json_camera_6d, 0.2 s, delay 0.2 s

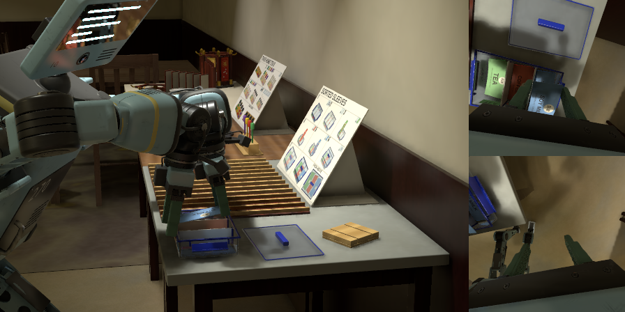R -128 134 1460, -18 96 20, 19 23 -95, 68. L -28 114 1660, 19 95 25, 20 22 -96, 56. Base. Camera 625, 0 -97 -25
{"right": {"position": [-0.128, 0.134, 1.460], "rotation": [0.965, 0.133, 0.227, 0.192, 0.229, -0.954], "gripper": 0.068}, "left": {"position": [-0.028, 0.114, 1.660], "rotation": [0.961, -0.233, 0.149, 0.200, 0.216, -0.956], "gripper": 0.056}, "base": [0.000, 0.000, 0.000]}

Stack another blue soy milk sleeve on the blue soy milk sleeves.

{"right": {"position": [-0.128, 0.134, 1.461], "rotation": [0.965, 0.134, 0.227, 0.192, 0.229, -0.954], "gripper": 0.068}, "left": {"position": [-0.028, 0.117, 1.660], "rotation": [0.961, -0.232, 0.149, 0.199, 0.211, -0.957], "gripper": 0.055}, "base": [0.000, 0.000, 0.000]}
